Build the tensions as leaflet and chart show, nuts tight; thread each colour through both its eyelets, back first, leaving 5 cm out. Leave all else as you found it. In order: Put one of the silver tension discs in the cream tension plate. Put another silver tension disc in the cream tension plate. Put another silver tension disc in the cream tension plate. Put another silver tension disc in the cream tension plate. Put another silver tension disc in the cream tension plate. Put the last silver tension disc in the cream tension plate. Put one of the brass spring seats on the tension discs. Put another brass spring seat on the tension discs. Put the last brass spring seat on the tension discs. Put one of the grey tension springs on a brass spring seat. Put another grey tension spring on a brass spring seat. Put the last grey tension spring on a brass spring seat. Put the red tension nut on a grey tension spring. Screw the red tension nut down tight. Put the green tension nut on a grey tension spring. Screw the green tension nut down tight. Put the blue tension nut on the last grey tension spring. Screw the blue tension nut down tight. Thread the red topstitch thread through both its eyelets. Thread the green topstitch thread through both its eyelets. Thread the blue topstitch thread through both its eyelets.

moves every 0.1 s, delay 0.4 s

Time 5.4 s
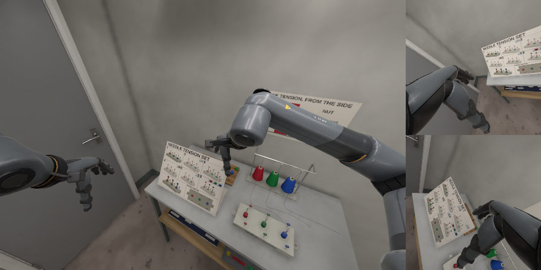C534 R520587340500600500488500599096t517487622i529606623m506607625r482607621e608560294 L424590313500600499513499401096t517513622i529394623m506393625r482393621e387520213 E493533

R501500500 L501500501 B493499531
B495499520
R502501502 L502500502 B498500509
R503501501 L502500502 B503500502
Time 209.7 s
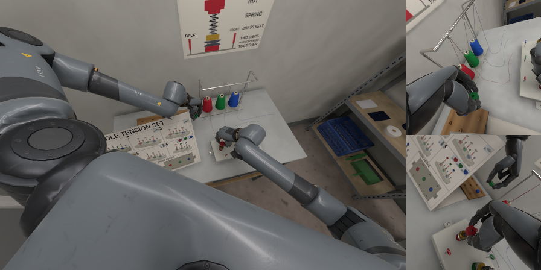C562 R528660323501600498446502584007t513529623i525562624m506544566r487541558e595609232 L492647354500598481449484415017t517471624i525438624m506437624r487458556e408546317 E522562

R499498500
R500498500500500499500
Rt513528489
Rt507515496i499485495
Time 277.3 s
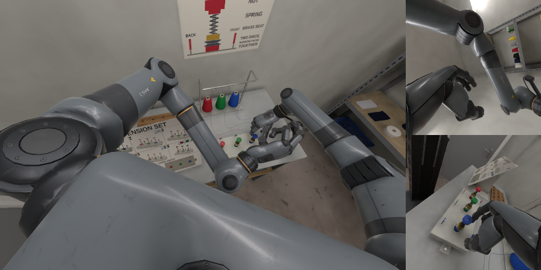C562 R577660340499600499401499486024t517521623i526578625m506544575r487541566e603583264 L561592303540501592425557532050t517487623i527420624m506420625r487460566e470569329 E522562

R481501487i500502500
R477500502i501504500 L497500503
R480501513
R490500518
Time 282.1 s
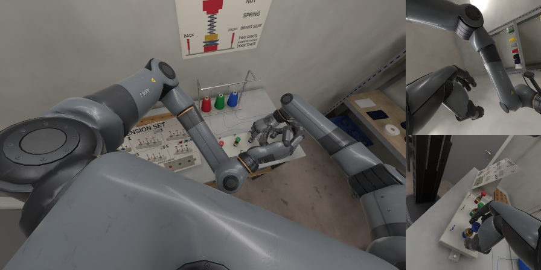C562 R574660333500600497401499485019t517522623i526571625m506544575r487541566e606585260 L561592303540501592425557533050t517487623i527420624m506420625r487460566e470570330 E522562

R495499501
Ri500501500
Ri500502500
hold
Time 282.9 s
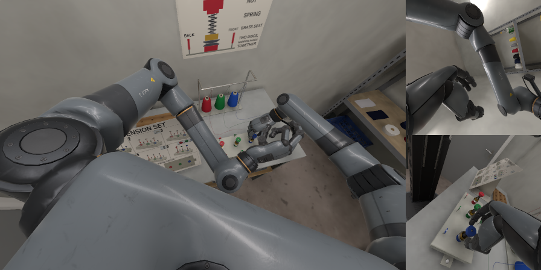C562 R570660334500600499401500484019t517522623i526570624m506544575r487541566e606586259 L561592303540501592425557532050t517487623i527420624m506420625r487460566e469569329 E522562

Rt500503500i500497500
Ri500497500
Rt500503500i500497500
Rt500498500i500496500
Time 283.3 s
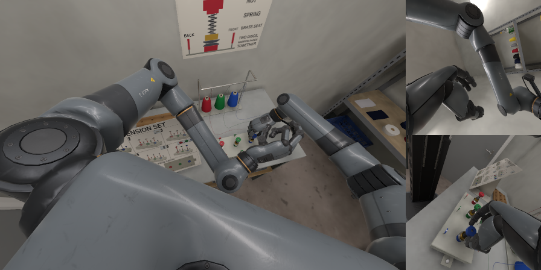C562 R570660334500600499401500484014t517525623i525567624m506544575r487541566e606586259 L561592303540501592425557533050t517487623i527420624m506420625r487460566e469569330 E522562

Rt500506499i499494499
Rt502518495i499483494m500500497r500500497
Rt503529489i498474487
Rt504530488i498473486m500500497r500500497
R500500500501503500500t504530488i498471486m500500497r500500497
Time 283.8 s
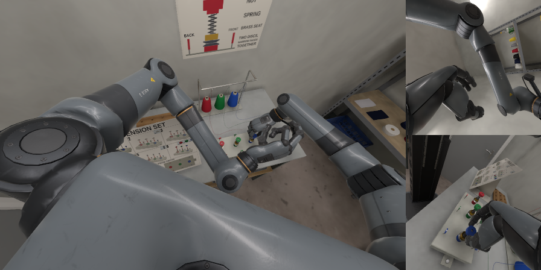C562 R570660334500600499401500484011t517526623i525564625m506544575r487541566e606586259 L561592303540501592425557533050t517487623i527420624m506420625r487460566e469569329 E522562

R500500501501516500500m500500497r500500497
R501500501500529500500t506529489m500500497
R501500501500535500500m500500497r500500497e516501471
R502500502500536500500
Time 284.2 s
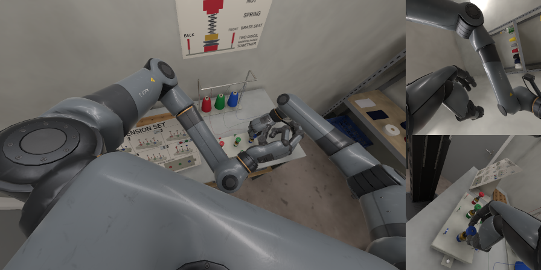C562 R570660334500600500401500486007t515530623i525562624m506544571r487541563e606586258 L561592303540501592425557533050t517487623i527420624m506420625r487460566e469569329 E522562

R503501502500536500500t510529489m500500497r500501497
R503501502501536499500
R504501501501536499500t511529489m500500497r500501498
R504501501501536500500
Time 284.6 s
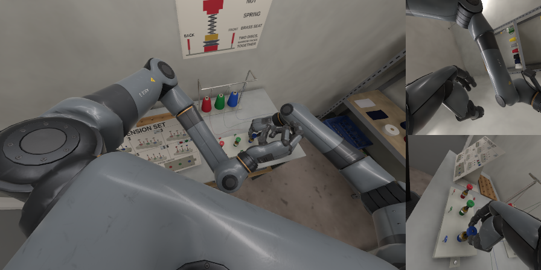C562 R570660334500600499406500533006t512531622i525562624m506544568r487541559e612587247 L561592304540501592425557533050t517487623i527420624m506420625r487460566e469569330 E522562

R504500501501536500500
R504500501500536499500
R504500501500536499500t512529488m500501499r500501499
R504500500501534499500
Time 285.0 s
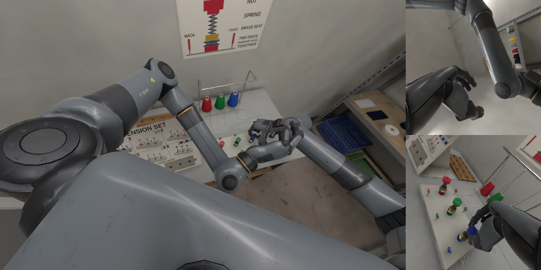C562 R571660334499600499435500576006t512531622i525562624m506544565r487542557e615590235 L561592303540501592425557533050t517487623i527420624m506420625r487460566e470569330 E522562

R505500500501521498500
hold
R505500500500502499500t514529488
hold
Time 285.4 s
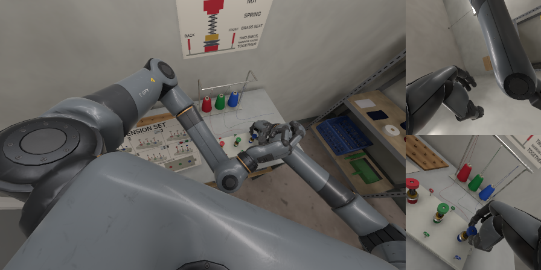C562 R571660333498600499481500598006t512531622i525562624m506545563r486543556e607601226 L561592303540501592425557533050t517487623i527420624m506420625r487460566e470569329 E522562

Rt511521493i498479491
Rt503506499i499494498
Rt499499500i500501500
Rt500499500i500501500
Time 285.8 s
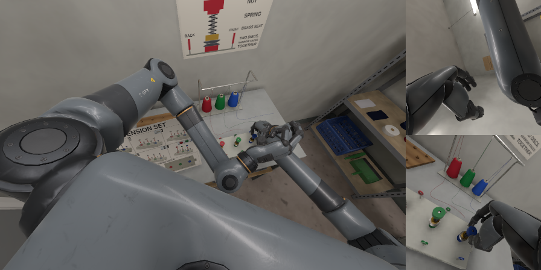C562 R571660333499600500487500599006t512531622i525562624m506545563r486543556e605602225 L561592303540501592425557533050t517487623i527420624m506420625r487460566e470569329 E522562

Rt500498500i500501500
Rt500498500i500501500
Rt501493500i500504500m500499502r500499502
R501501499t503492501i501507500m500499506r500498506
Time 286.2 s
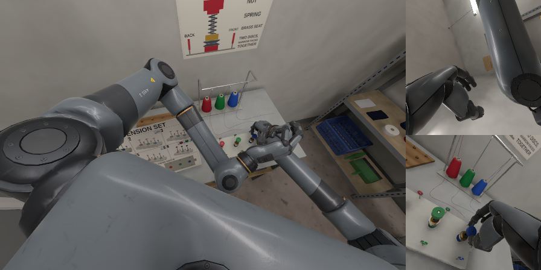C562 R572660333499600500487500599010t511529623i525565625m506545563r486543556e605602225 L561592303540501592425557533050t517487623i527420624m506420625r487460566e470569329 E522562

Rt504493501i501508500m500498507r500497507
Rt504497501i500504500m500499507r500498506
R499500500i500499500m500500506r500500505
Ri500498500
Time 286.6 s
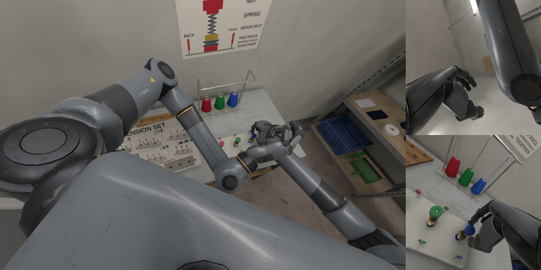C562 R572660333500600500488500599017t512524623i526570625m506544565r487542558e605602225 L561592303540501592425557533050t517487623i527420624m506420625r487460566e469569329 E522562

R499500501500496500500t501500500r500500503
R499500501500483500500m500500501
R500500501499469500500m500500501r500500501
R501500501500463501500
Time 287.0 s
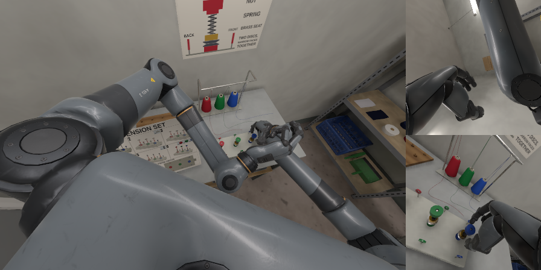C562 R572660333500600500488500599021t516521624i526573625m506544574r487540565e605603225 L561592303540501592425557533050t517487623i527420624m506420625r487460566e469569329 E522562

R501500501500463501500e518471525
R500499501500462501500
R498498501500462501500
R497498502500462501500
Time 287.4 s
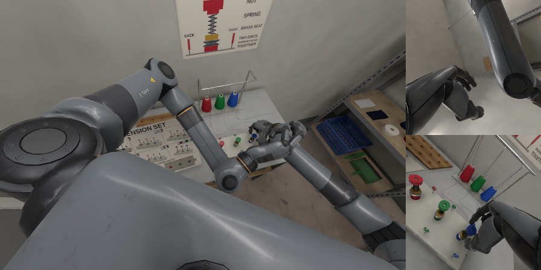C562 R571660334500600499451501587021t517521624i526572625m506544575r487540567e613593231 L561592303540501592425557533050t517487623i527420624m506420625r487460566e469569329 E522562

R496499501499462501500
R498498501499462501500
R498498500500462501500
R497499500500462501500
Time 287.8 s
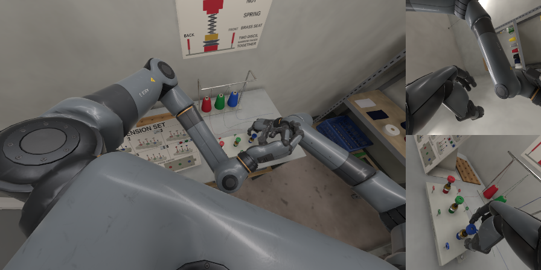C562 R571660334501600500412500548021t517521624i526572625m506544575r487540567e615585243 L561592303540501592425557532050t517487623i527420624m506420625r487460566e469569329 E522562

R497499499499462500500
R498499499499462500500
R498499499500465500500
R499499500500479500500
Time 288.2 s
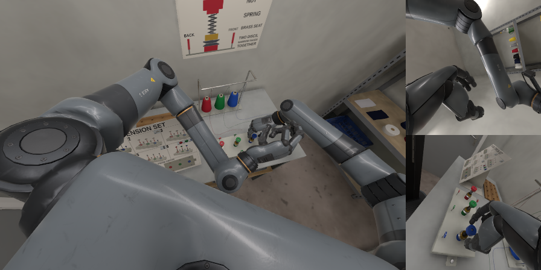C562 R570660334500600500400500493021t517521624i526572625m506544575r487540567e608584257 L561592303540501592425557532050t517487623i527420624m506420625r487460566e469569329 E522562

R500499500
hold
hold
hold
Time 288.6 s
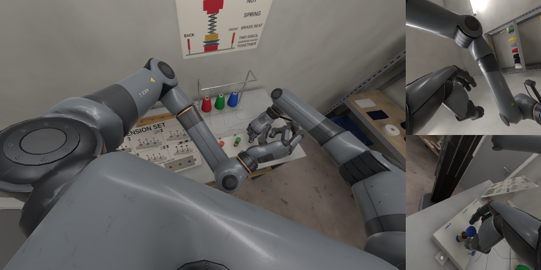C562 R570660333499600500414499450021t517521624i526572625m506544575r487540567e600582267 L561592303540501592425557532050t517487623i527420624m506420625r487460566e470569329 E522562

hold
hold
R498499500
hold
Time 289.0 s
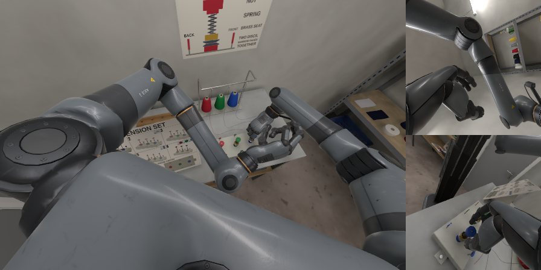C562 R570660334499600500414500449021t517521624i526572625m506544575r487540567e600582268 L561592303540501592425557533050t517487623i527420624m506420625r487460566e469569330 E522562

R500500500
hold
hold
R500500501
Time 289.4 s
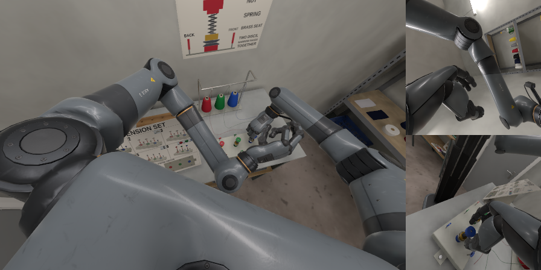C562 R569659333499600500414500449021t517521624i526572625m506544575r487540567e600582268 L561592303540501592425557533050t517487623i527420624m506420625r487460566e469569329 E522562

R500501502499500499500t500501500i500499500
Rt500505500i499495500
hold
R500500500t500505500i499495500
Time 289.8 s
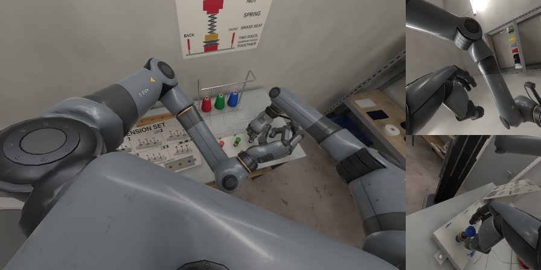C562 R569660334499600500414500449021t517521624i526572625m506544575r487540567e600582268 L561592303540501592425557533050t517487623i527420624m506420625r487460566e469569329 E522562

Rt500505500i499495500
Rt500504500i499495500
Rt500504500i499495500
Rt500500499i500498500
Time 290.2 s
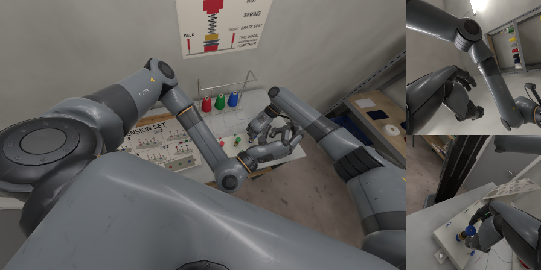C562 R569660334500600499414500449014t517525624i525568625m506544575r487540567e599582269 L561592303540501592425557533050t517487623i527420624m506420625r487460566e469569329 E522562

Rt501512496i499487495m500500498r500500498
Rt503524492i498476490m500500497r500500497
Rt504532488i498469485
Rm500500497r500500497
Rm500500497r500500497
Rm500500497
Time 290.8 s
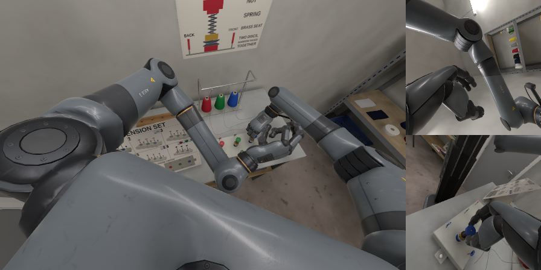C562 R569660334500600499414500449008t516529623i525564625m506544574r487540566e599582269 L561592303540501592425557533050t517487623i527420624m506420625r487460566e469569329 E522562

Rm500500497r500500497
Rm500500497
R500500501500505500500
R500500501500515500500m500500497r500501497
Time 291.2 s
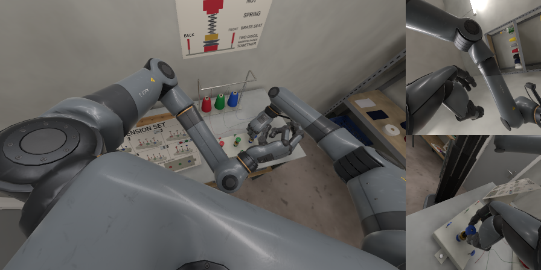C562 R569660334500600499414500449006t515531623i525563625m506544570r487540562e599582269 L561592303540501592425557533050t517487623i527420624m506420625r487460566e469569330 E522562

R500500501501521500500
R501500501501523500500e516501482
R501500502500523500500t509529488m500501498r500501499
R501500503500524500500
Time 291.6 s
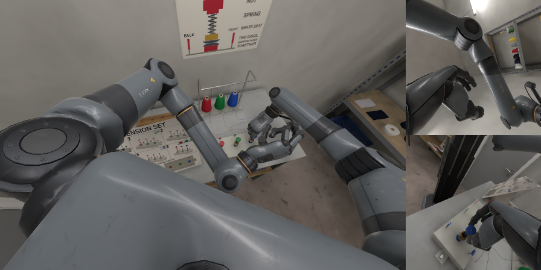C562 R570660334500600499409500459006t514531623i525563625m506544567r487541559e601583267 L561592303540501592425557533050t517487623i527420624m506420625r487460566e469569329 E522562

R501500503501524500500
R501500503501524500500t514528488r500501499
R501500504501525500500
R502500504501525500500t517528488
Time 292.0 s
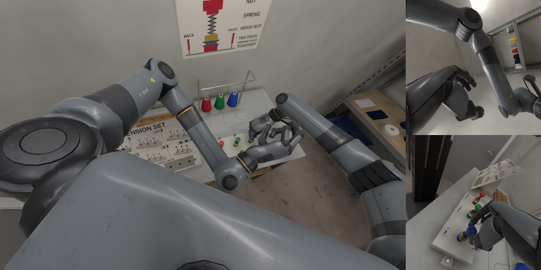C562 R570660334500600498400500491005t509532622i525562625m506545564r487542557e607584259 L561592303540501592425557533050t517487623i527420624m506420625r487460566e469569330 E522562

R502499504501519500500
Rt518529488i498471485
hold
hold
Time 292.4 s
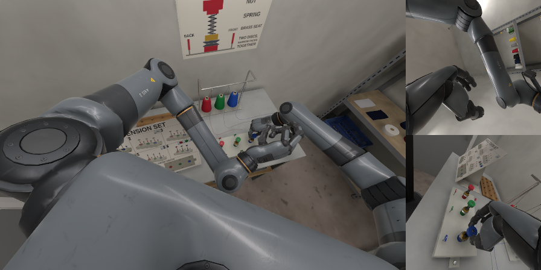C562 R570660334500600499403500525004t508532622i525562624m506545564r486543556e612585250 L561592304540501592425557533050t517487623i527420624m506420625r487460566e469569330 E522562

R502500504501504500500t520530488
R502500504501512499500
R503500504501520499500e508498487
R503500503500524500500
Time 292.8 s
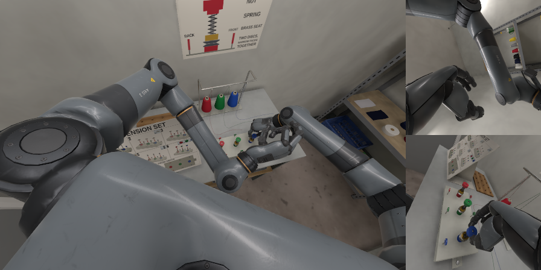C562 R570660334500600499405500531005t508532622i525561624m506545564r486543556e613586248 L561592303540501592425557533050t517487623i527420624m506420625r487460566e469569330 E522562

R504500503500524500500
R503500503501516499500t520531487
hold
hold
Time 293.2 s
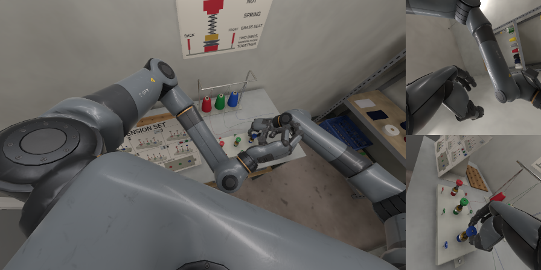C562 R571660334500600499415500552005t509531622i525561624m506545564r486543556e615585244 L561592303540501592425557533050t517487623i527420624m506420625r487460566e470569330 E522562

Rt521531486i498470485
R502501500500504500500
R499501495499511500500t513530487
R498501493499519500500
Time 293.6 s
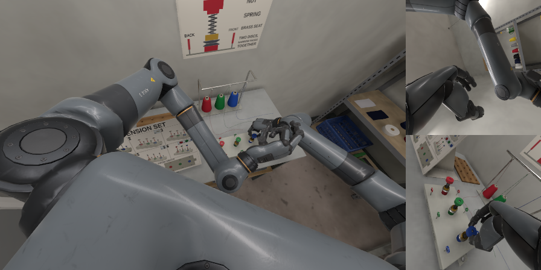C562 R571660335500600500422500562006t511531623i525562624m506545564r486543556e616585241 L561592303540501592425557533050t517487623i527420624m506420625r487460566e470569330 E522562

R498501493500523500500
R497501493500523500500t503528488i498472486
R493500492499514501500
R492500491499505501500
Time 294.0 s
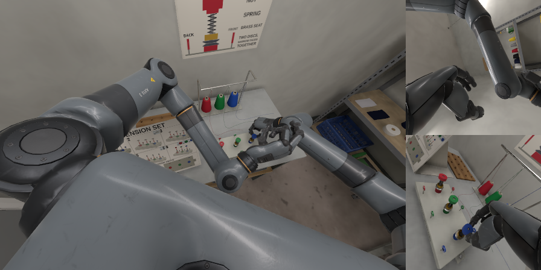C562 R572660335500600500432500573005t518532623i525561624m506545564r486543556e615586238 L561592303540501592425557532050t517487623i527420624m506420625r487460566e469569329 E522562

Rt505517492
Rt503507497i498475487
Rt503507497i498475487
Rt503508497 Lt500503501i500496501m500505498
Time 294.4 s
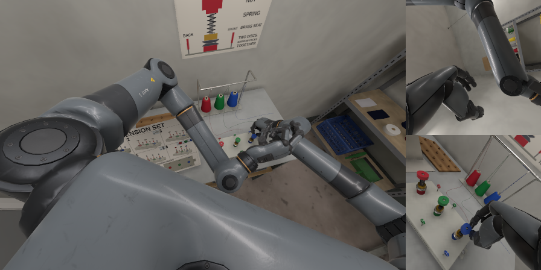C562 R572660335500600500449500586000t517552615i524556623m506545564r486543556e614590233 L561592303540501592424557532050t517487623i527420624m506420625r487460566e469569328 E522562

Rt503509496i498474486 Lt500511501i501488502m500518489
Lt500519500i502480500m500531472
Rt504509496i498473485 Lt500521498i502481498m500531459
Lt500517497i501486497m500517464
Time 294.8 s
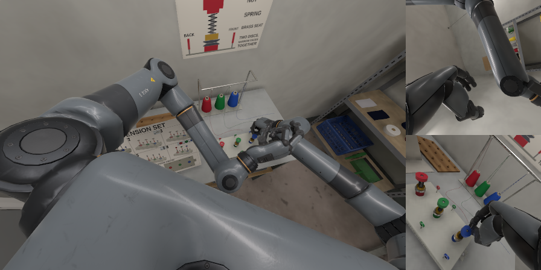C562 R572659335500600500449500586000t516553616i524555623m506545564r486543556e614590232 L561592303540501592425557532051t517487624i527419625m506420624r487460566e469569328 E522562

Lm500506478
Rt503507495i498475486
Ri498475487 Lm500501496
Rt502506494i498476487
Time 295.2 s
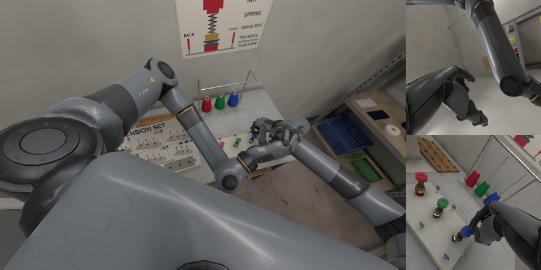C563 R572659335500600500449500586000t516554616i524554623m506545564r486543556e614590232 L561592303540501592425557532066t517509623i529397624m506455585r487460566e469569328 E522562

Rt503506495
Ri498475486
Rt504507497
hold
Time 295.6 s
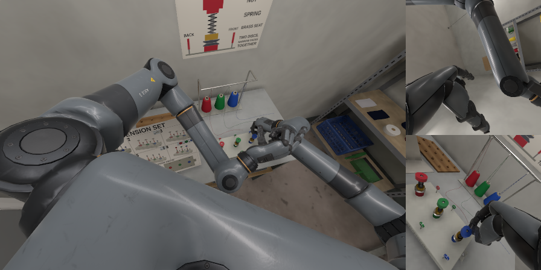C562 R572659335500600501449499586000t515554615i524554624m506545563r486543556e614590232 L561592303540501592425557532071t517513622i529394623m506456575r487460566e469569328 E522562

hold
Rt505508497i498474485 Lt500493502i499505502
Rt503501501i498481490m500500502r500499502 Lt500486502i499513502
Rt502483505i500499498m500498504r500498506 Lt500482502i498516502
Rt500469507i501515502m500497508r500499507 Li499512500
R497502490t500467507i502519503m500499506r500498509 Lt500489500i499509499
Rt502464506i502519502m500500506r500499505 Lt500488500i499509500
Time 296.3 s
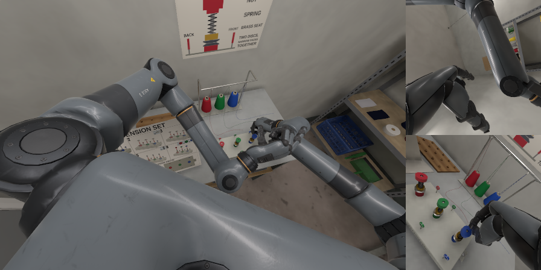C562 R572659335500600501449499586000t515554616i524555624m506545564r486543556e614590232 L561592303540501592425557532063t517507623i529399625m506456575r487460566e469569328 E522562

Rt505466505i501509501m500501505r500499503 Lt500487500i499511500
Rt505480502i500501500r500500501 Lt500489500i499512500
Rt501499501i500498500 Lt500492500i499511500
Rt500508501i500497499 Lt500494500i499511500
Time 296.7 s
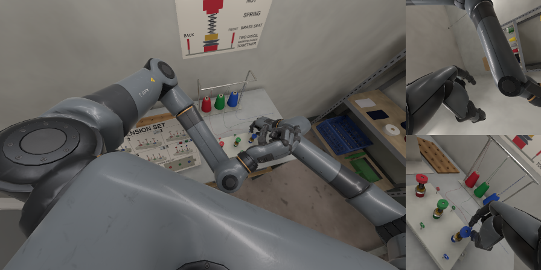C562 R572659335500600500449500586013t513528621i526572626m506543571r487540566e615590233 L561592303540501592425557533039t517491624i527415625m506456575r487460566e469569329 E522562

Rt500510500 Lt500494500i499506500
Rt500506500 Lt500497500i500504500
Rt500503500 Lt500500499i500502499
Lt500498500i500501500
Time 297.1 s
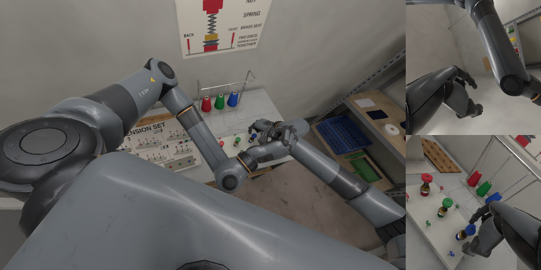C562 R572660334500600499449500586028t517514624i526573626m506544575r487540567e614590233 L561592303540501592425557532020t517479624i526429625m506456575r487460566e469569329 E522562

R500499500
R500492500 Lt500498500
R500482500
R500480500500496501500
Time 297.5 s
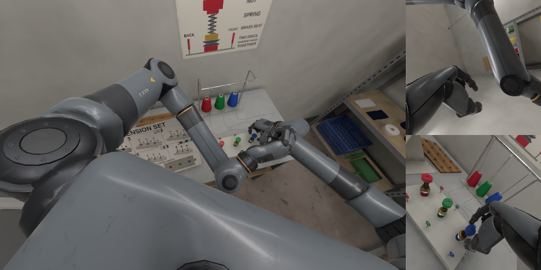C562 R572660334500600499449500586021t517520624i526572625m506544575r487540567e614590233 L561592303540501592425557533015t517476623i525433625m506456575r487460566e469569330 E522562

R500484500499491503500
R499488501499487505500
R498491502499485506500
R496493503499484507500
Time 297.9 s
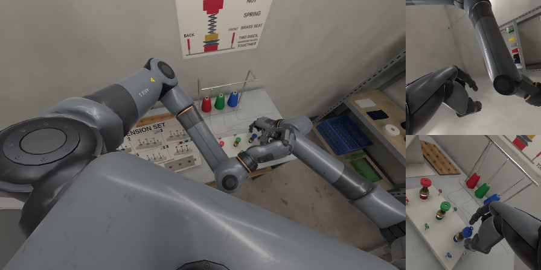C562 R572654334499600500447500585021t517520624i526572625m506544575r487540567e616588233 L561592303540501592425557533013t517474624i525433625m506456575r487460566e469569329 E522562

R494493504499483507500
R491492503499484507500
R490492502499484506500
R488490501500484506500
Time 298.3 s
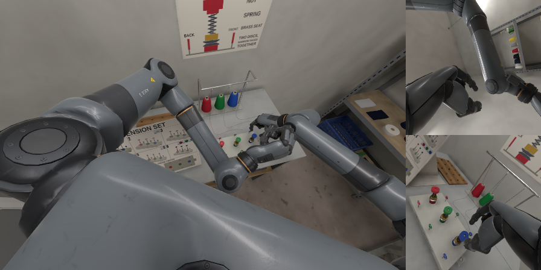C562 R570650335491600497430496571021t517520624i526572625m506544575r487540567e618582238 L561592303540501592425557533013t517474624i525433625m506456575r487460566e469569329 E522562

R486487500500484506500
R480483498499484507500
R475479497498485508500t500499500i500502500
R476480498498486507500t500493500i501507500
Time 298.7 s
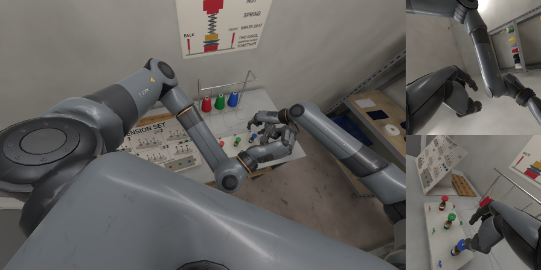C562 R566646336483598494416489552021t517520624i526572625m506544575r487540567e616583245 L561592303540501592425557532013t517474624i525433625m506456575r487460566e469569329 E522562

R480484500497489506500t500488500i501513500
R488490501497493504500t500483500i502516500
R496497501t500486500i501513500
R500500500500500500500
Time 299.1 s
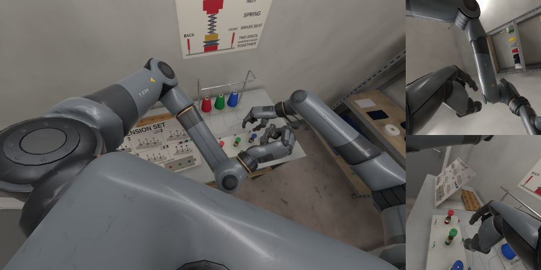C562 R556638335475596487407480532023t517519624i526574625m506544575r487540567e612583251 L561592303540501592425557532013t517474624i525433625m506456575r487460566e469569329 E522562

hold
hold
hold
B497500494
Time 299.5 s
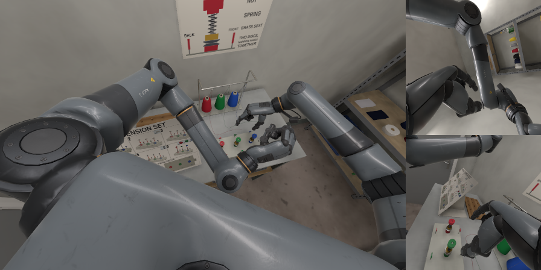C562 R553636335472595484406477527048t517502624i528590625m506544575r487540567e610583255 L561592303540501592425557532013t517474624i525433625m506456575r487460566e469569329 E522562

B489500481
B480501464
R501498495 L501498494 B473501448
Re502496500 B468502438
